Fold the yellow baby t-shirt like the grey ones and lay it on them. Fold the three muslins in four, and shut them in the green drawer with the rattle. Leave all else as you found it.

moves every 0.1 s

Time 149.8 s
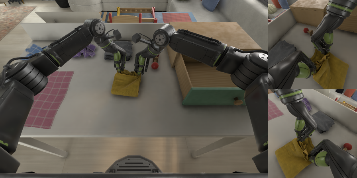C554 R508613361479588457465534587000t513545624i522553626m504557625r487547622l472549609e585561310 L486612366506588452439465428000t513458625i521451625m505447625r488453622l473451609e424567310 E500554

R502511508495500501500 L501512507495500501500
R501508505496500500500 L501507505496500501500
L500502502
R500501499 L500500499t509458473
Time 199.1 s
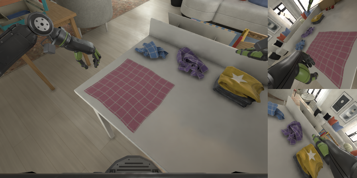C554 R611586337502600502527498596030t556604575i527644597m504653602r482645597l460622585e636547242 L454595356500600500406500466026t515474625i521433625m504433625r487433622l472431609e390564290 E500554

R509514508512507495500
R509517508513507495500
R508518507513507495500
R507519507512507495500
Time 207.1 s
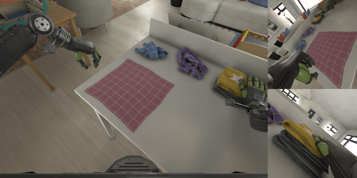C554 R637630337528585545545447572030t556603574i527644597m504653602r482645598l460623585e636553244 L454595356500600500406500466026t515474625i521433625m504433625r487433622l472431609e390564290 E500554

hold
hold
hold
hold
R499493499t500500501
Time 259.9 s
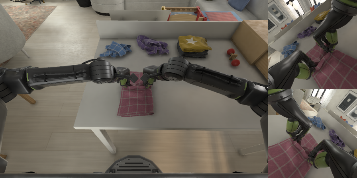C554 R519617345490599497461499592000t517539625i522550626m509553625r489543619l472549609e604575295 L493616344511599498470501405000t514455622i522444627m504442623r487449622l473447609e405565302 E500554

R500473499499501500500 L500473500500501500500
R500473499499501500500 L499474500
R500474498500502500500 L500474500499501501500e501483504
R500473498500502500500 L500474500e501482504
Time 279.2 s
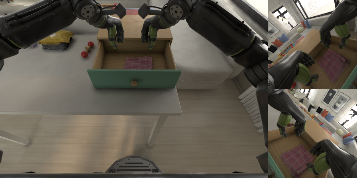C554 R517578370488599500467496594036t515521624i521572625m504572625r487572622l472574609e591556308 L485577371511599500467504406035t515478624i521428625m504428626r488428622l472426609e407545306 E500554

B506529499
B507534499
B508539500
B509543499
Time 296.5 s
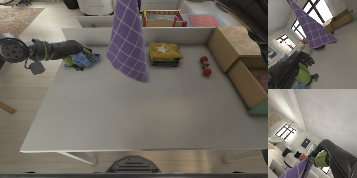C554 R503510357468555577479416550000t514543624i522549625m506550625r487547622l472549609e592542309 L453586348526594522429534439035t515478624i521428625m504428626r488428622l472426609e374554266 E500554

R503490494503499501500
R502496497
hold
hold
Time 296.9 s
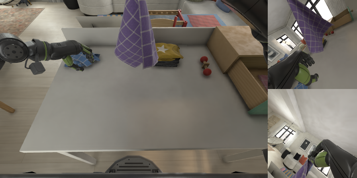C554 R503509356467553578479415549000t514544624i522549625m506550625r487547622l472549609e592541309 L453586348526594522429534439035t515478624i521428625m504428626r488428622l472426609e374554266 E500554

hold
hold
hold
hold
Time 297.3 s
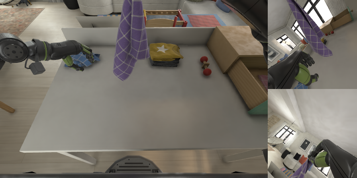C554 R503509356467553578479415549000t514544624i522549625m506550625r487547622l472549609e592541309 L453586348526594522429534439035t515478624i521428625m504428626r488428622l472426609e374554266 E500554

hold
hold
hold
hold
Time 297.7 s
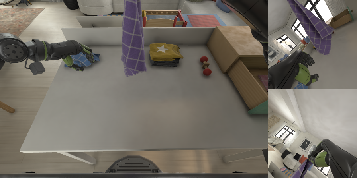C554 R503509356467553578479415549000t514544624i522549625m506550625r487547622l472549609e592541309 L453586348526594522429534439035t515478624i521428625m504428626r488428622l472426609e374554266 E500554

hold
hold
hold
hold
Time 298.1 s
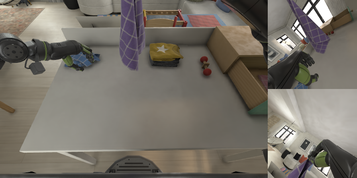C554 R503509356467553578479415549000t514544624i522549625m506550625r487547622l472549609e592541309 L453586348526594522429534439035t515478624i521428625m504428626r488428622l472426609e374554266 E500554

hold
hold
hold
hold
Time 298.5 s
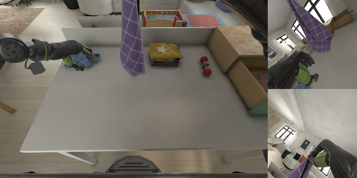C554 R503509356467553578479415549000t514544624i522549625m506550625r487547622l472549609e592541309 L453586348526594522429534439035t515478624i521428625m504428626r488428622l472426609e374554266 E500554

hold
hold
hold
hold
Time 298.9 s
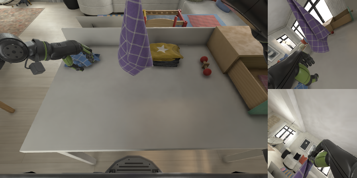C554 R503509356467553578479415549000t514544624i522549625m506550625r487547622l472549609e592541309 L453586348526594522429534439035t515478624i521428625m504428626r488428622l472426609e374554266 E500554

hold
hold
hold
hold
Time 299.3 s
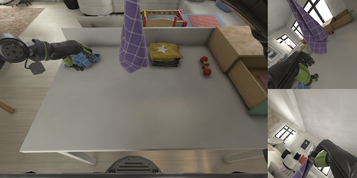C554 R503509356467553578479415549000t514544624i522549625m506550625r487547622l472549609e592541309 L453586348526594522429534439035t515478624i521428625m504428626r488428622l472426609e374554266 E500554

hold
hold
hold
hold
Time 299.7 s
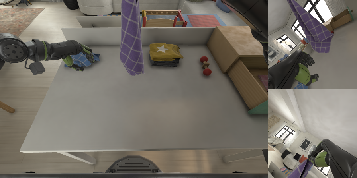C554 R503509356467553578479415549000t514544624i522549625m506550625r487547622l472549609e592541309 L453586348526594522429534439035t515478624i521428625m504428626r488428622l472426609e374554266 E500554

hold
hold
hold
hold
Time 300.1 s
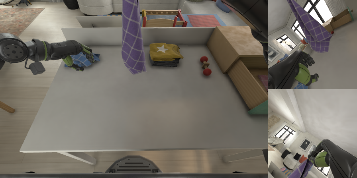C554 R503509356467553578479415549000t514544624i522549625m506550625r487547622l472549609e592541309 L453586348526594522429534439035t515478624i521428625m504428626r488428622l472426609e374554266 E500554

hold
hold
hold
hold
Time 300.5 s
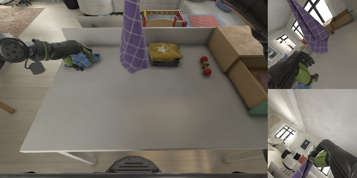C554 R503509356467553578479415549000t514544624i522549625m506550625r487547622l472549609e592541309 L453586348526594522429534439035t515478624i521428625m504428626r488428622l472426609e374554266 E500554

hold
hold
hold
hold
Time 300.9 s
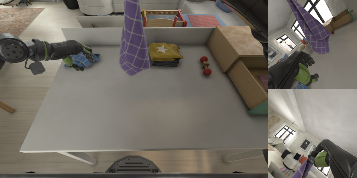C554 R503509356467553578479415549000t514544624i522549625m506550625r487547622l472549609e592541309 L453586348526594522429534439035t515478624i521428625m504428626r488428622l472426609e374554266 E500554

hold
hold
hold
hold
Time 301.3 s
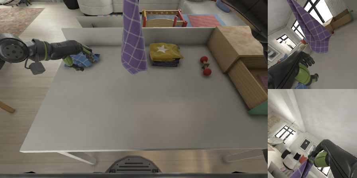C554 R503509356467553578479415549000t514544624i522549625m506550625r487547622l472549609e592541309 L453586348526594522429534439035t515478624i521428625m504428626r488428622l472426609e374554266 E500554

hold
hold
hold
hold
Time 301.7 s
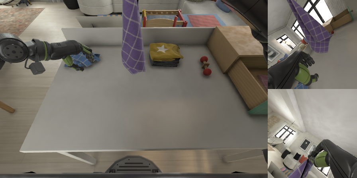C554 R503509356467553578479415549000t514544624i522549625m506550625r487547622l472549609e592541309 L453586348526594522429534439035t515478624i521428625m504428626r488428622l472426609e374554266 E500554

hold
hold
hold
hold
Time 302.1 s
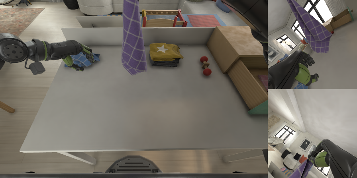C554 R503509356467553578479415549000t514544624i522549625m506550625r487547622l472549609e592541309 L453586348526594522429534439035t515478624i521428625m504428626r488428622l472426609e374554266 E500554

hold
hold
hold
hold
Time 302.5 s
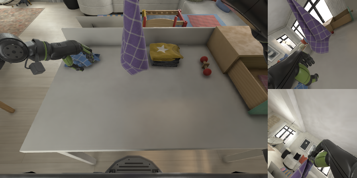C554 R503509356467553578479415549000t514544624i522549625m506550625r487547622l472549609e592541309 L453586348526594522429534439035t515478624i521428625m504428626r488428622l472426609e374554266 E500554

hold
hold
hold
hold
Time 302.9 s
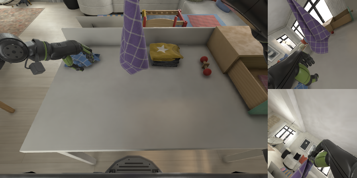C554 R503509356467553578479415549000t514544624i522549625m506550625r487547622l472549609e592541309 L453586348526594522429534439035t515478624i521428625m504428626r488428622l472426609e374554266 E500554

hold
hold
hold
hold
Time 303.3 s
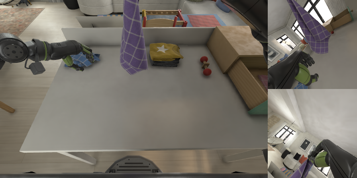C554 R503509356467553578479415549000t514544624i522549625m506550625r487547622l472549609e592541309 L453586348526594522429534439035t515478624i521428625m504428626r488428622l472426609e374554266 E500554

hold
hold
hold
hold
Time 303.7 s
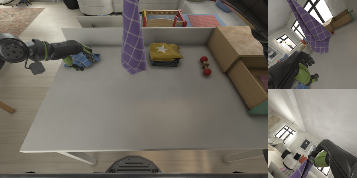C554 R503509356467553578479415549000t514544624i522549625m506550625r487547622l472549609e592541309 L453586348526594522429534439035t515478624i521428625m504428626r488428622l472426609e374554266 E500554

hold
hold
hold
hold
L501499500498499497500t500504500i500496500m500496500r500496500l500496500
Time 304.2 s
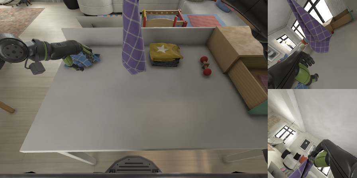C554 R503509356467553578479415549000t514544624i522549625m506550625r487547622l472549609e592541309 L453586348526594522429534439035t515478624i521428625m504428626r488428622l472426609e374554266 E500554

L500499500495498493500t500508500i500493500m500493500r500492500l500493500
L500499501492497489500t500507500
L499499502491496487500l500496500
L500500502490495486500r500499500
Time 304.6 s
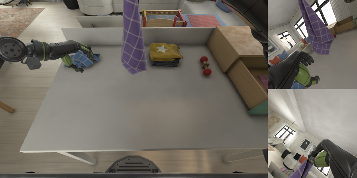C554 R503509356467553578479415549000t514544624i522549625m506550625r487547622l472549609e592541309 L453586348539591514437537432049t515485624i521421625m504421626r488420622l472419609e374555265 E500554

L501500502489495485500
L501500502489496485500
L501500502490496485500
L501500502490495486500
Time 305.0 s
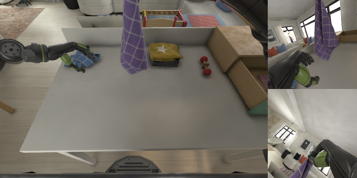C554 R503509356467553578479415549000t514544624i522549625m506550625r487547622l472549609e592541309 L454586349558581503450538422050t515486624i521421625m504421626r488420622l472418609e374558265 E500554

L502500502489495486500
L502500502489496485500
L502501501490496485500
L503501502490496485500
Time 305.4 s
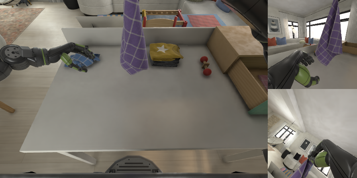C554 R503509356467553578479415549000t514544624i522549625m506550625r487547622l472549609e592541309 L455586350573568496462535414050t515486624i521421625m504421626r488420622l472418609e375562265 E500554

L503501502489496486500
L503501502489495486500
L504501501490495485500e503516498
L504502501490496485500e505522498
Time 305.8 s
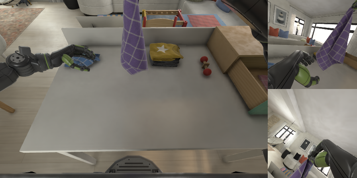C554 R503508356467553578479415549000t514544624i522549625m506550625r487547622l472549609e592541309 L457586351588547492477527406050t515486624i521421625m504421626r488420622l472418609e376567265 E500554

L504502501489496485500e506524496
L504501501489496486500e507523496
L505501501490495486500e508524496
L505501501490495485500e509525495
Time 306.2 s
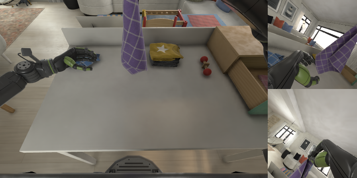C554 R503508356467553578479415549000t514544624i522549625m506550625r487547622l472549609e592541309 L458586352596525492488515402050t515486624i521421625m504421626r488420622l472418609e379577263 E500554

L505501501489496485500e510525495
L505501501489496486500e510523495
L505501501489497487500e510519496
L505500502487501491500e507509503
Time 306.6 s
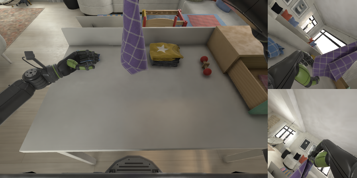C554 R503508356467553578479415549000t514544624i522549625m506550625r487547622l472549609e592540309 L460586353600505495495502400050t515486624i521421625m504421626r488420622l472418609e383587261 E500554

L506499503484505495500e505501510
L507499503483507497500e504498514
L507499503483507497500
L506498503483507498500
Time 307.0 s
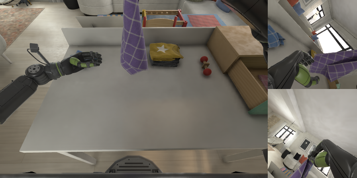C554 R503509356467553578479415549000t514544624i522549625m506550625r487547622l472549609e592541309 L462586354599493486485476404050t515486624i521421625m504421626r488420622l472418609e384586266 E500554

L506498503484508498500
L507498502484508498500
L509498502483507497500
L509498503483507497500
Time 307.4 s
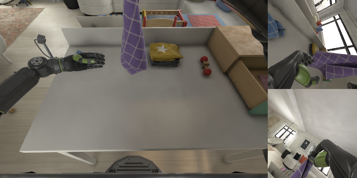C554 R503508356467553578479415549000t514544624i522549625m506550625r487547622l472549609e592541309 L465585356596485478473454415050t515486624i521421625m504421626r488420622l472418609e386583273 E500554

L509498503483508498500
L509498503483508498500
L509498503484507497500
L509498503484507497500
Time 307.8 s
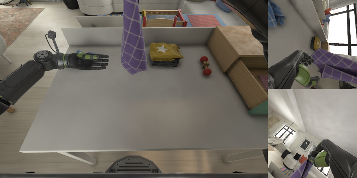C554 R503508356467553578479415549000t514544624i522549625m506550625r487547622l472549609e592541309 L468585357592474472462436433050t515486624i521421625m504421626r488420622l472418609e390582280 E500554

L509497503483507498500
L510497502483508498500
L510497502483508497500
L510497503484507497500
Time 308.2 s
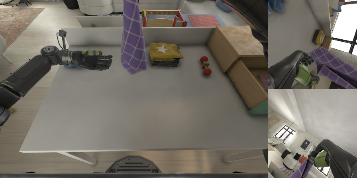C554 R503508356467553578479415549000t514544624i522549625m506550625r487547622l472549609e592541308 L472584358588463469453423457050t515486624i521421625m504421626r488420622l472418609e396581288 E500554

L510497503484507498500
L509498502487506498500
L507498501491504498500
L504499499495502499500
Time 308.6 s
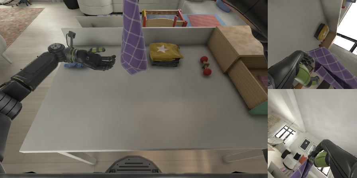C554 R503508355467553578479415549000t514544624i522549625m506550625r487547622l472549609e592540308 L475583360584454470447418477050t515486624i521421625m504421626r488420622l472418609e402581293 E500554

hold
hold
hold
hold
L504498497
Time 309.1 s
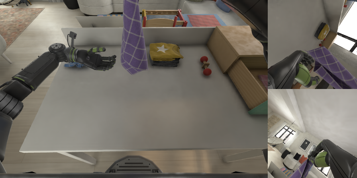C554 R503508355467553578479415549000t514544624i522549625m506550625r487547622l472549609e592540308 L475583360584454470447418479050t515486624i521421625m504421626r488420622l472418609e402581293 E500554

L508497494
L512496491
L515495490
L516493491
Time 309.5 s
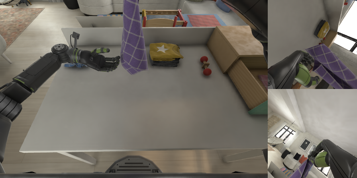C554 R503508355467553578479415549000t514544624i522549625m506550625r487547622l472549609e592540308 L481581357584454470447418479050t515486624i521421625m504421626r488420622l472418609e401581292 E500554

L516492492
L516491493
L516491493
L516489494
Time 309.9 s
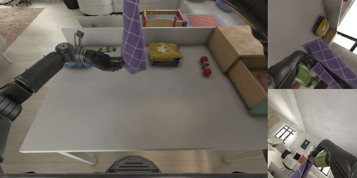C554 R503508356467553578479415549000t514544624i522549625m506550625r487547622l472549609e592541308 L487578354584454470447418479050t515486624i521421625m504421626r488420622l472418609e401582292 E500554

L516489495
L513490496
L509492497
L505495498
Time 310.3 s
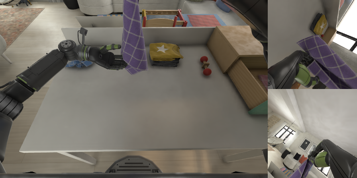C554 R503508356467553578479415549000t514544624i522549625m506550625r487547622l472549609e592541308 L492575353584454470447418479050t515486624i521421625m504421626r488420622l472418609e402581293 E500554

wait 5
L500499499
hold
hold
L500499500t500495500i500505500m500506500r500505500l500505500
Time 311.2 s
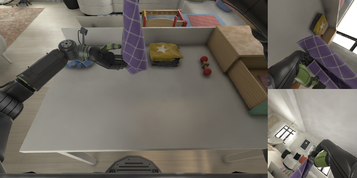C554 R503508355467553578479415549000t514544624i522549625m506550625r487547622l472549609e592541308 L492574353584454470447418479050t515486624i521421625m504421626r488420622l472418609e402581293 E500554

L500499501
L501499501t500495500i500505500m500506500r500505500l500505500
L502499501t500496500i500505500m500506500r500505500l500505500
Lt500496500i500505500m500506500r500505500l500505500
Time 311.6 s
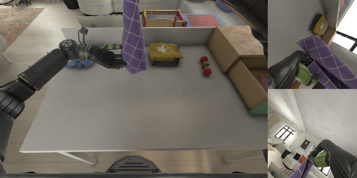C554 R503508355467553578479415549000t514544624i522549625m506550625r487547622l472549609e592541308 L492574354584454470447418479037t515480624i521427625m504429626r488426622l472425609e403581294 E500554

L501499500t500496500i500505500m500506500r500505500l500505500
L500499500t500496500i500505500m500506500r500505500l500505500
Lt500496500i500505500m500506500r500505500l500505500
Lt500496500i500505500m500506500r500505500l500505500
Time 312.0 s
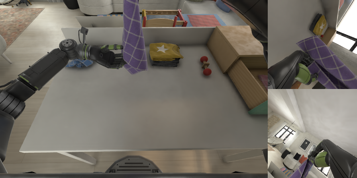C554 R503508355467553578479415549000t514544624i522549625m506550625r487547622l472549609e592541308 L492575354584454470447418479024t515475624i521435625m504438626r488434622l472432609e403581294 E500554

Lt500496500i500505500m500506500r500505500l501505500
Lt500495500i500505500m500506499r500505500l501505500
Lt500495500i500505500m500506499r500505500l500505500
Lt500495500i500505500m500505500r500505500l500505500
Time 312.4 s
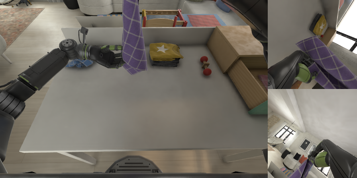C554 R503508355467553578479415549000t514544624i522549625m506550625r487547622l472549609e592541308 L492575354584454470447418479011t515469624i521441625m504445625r488440622l472438609e403581294 E500554

Lt500495500i500505500m500505500r500505500l500505500
Lt500495500i500505500m500505500r500505500l500505500
Lt500495500i500506500m500505500r500505500l500505500
Lt500495500i500506500m500505500r500505500l500505500
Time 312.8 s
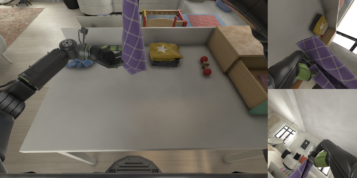C554 R503508355467553578479415549000t514544624i522549625m506550625r487547622l472549609e592541308 L492575354584454470447418479000t516463625i521447626m504451626r488446622l472445609e403581294 E500554

Lt499495500i500506499r500505500l500505500
Lt500494500i500506499r500506500l500505500
hold
Lt502480493i499511496m500506497
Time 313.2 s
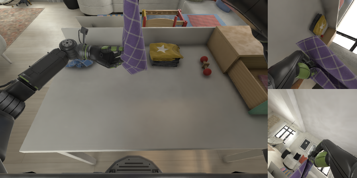C554 R503508355467553578479415549000t514544624i522549625m506550625r487547622l472549609e592541308 L492575354584454470447418479000t515463626i522449626m504452626r487453622l472450609e403581294 E500554

Lt504464482i497520491m501511494
Lt506454471i496527486m502514492
Lt506456472i495527485
hold
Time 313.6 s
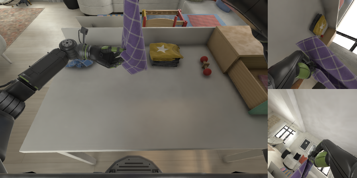C554 R503508355467553578479415549000t514544624i522549625m506550625r487547622l472549609e592540308 L492575354584454470447418479000t514455623i522449626m503453626r488453622l472451609e403581294 E500554

Lt508461475i495528485m502513492
hold
hold
hold
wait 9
